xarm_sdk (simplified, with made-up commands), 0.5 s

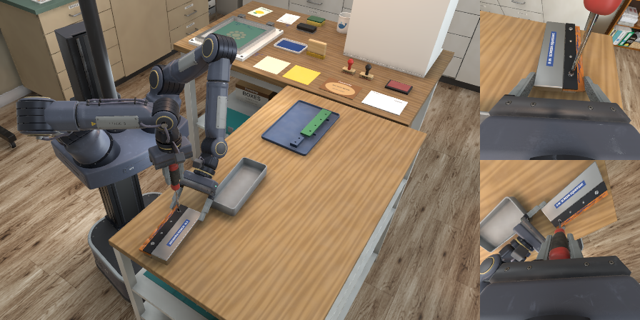R 490 -103 177, 0 0 -100, -24 -97 0, 29. L 504 -81 23, 26 -78 -58, -95 -31 0, 96. Camera 1221 -571 996, -53 53 -66, 71 71 1
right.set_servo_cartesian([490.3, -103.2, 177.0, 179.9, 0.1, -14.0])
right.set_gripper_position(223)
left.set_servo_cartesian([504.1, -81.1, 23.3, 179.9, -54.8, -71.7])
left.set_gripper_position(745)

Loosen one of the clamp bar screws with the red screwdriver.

right.set_servo_cartesian([490.4, -103.1, 183.3, 179.6, -0.3, -65.2])
right.set_gripper_position(0)
left.set_servo_cartesian([504.1, -81.2, 23.5, 180.0, -54.8, -71.7])
left.set_gripper_position(676)
